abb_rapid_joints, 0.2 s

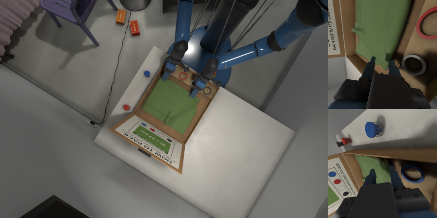R joints -26 -21 92 -29 -37 134, 401 -133 65, 66 0 -75, -75 0 -66, 40. L joints -42 -15 88 -38 -46 -29, 401 60 67, 66 -1 -75, -75 1 -66, 40. Torso joints 839. Base. Camera 632 -10 1445, -4 -2 -100, -52 86 0
T_ROB_R: MoveAbsJ [-25.8,-21.0,92.2,-29.1,-36.8,134.3], vmax, fine, tool0;
T_ROB_R: g_MoveTo 39.9;
T_ROB_L: MoveAbsJ [-41.7,-15.4,88.1,-37.6,-45.6,-28.5], vmax, fine, tool0;
T_ROB_L: g_MoveTo 39.7;
Set_torso [839.4];
Set_base [0.0,0.0,0.0];

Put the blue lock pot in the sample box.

T_ROB_R: MoveAbsJ [-27.8,-24.3,98.5,-28.7,-40.3,134.6], vmax, fine, tool0;
T_ROB_L: MoveAbsJ [-44.1,-18.3,94.5,-36.7,-49.8,-28.9], vmax, fine, tool0;
Set_base [0.0,0.1,0.0];
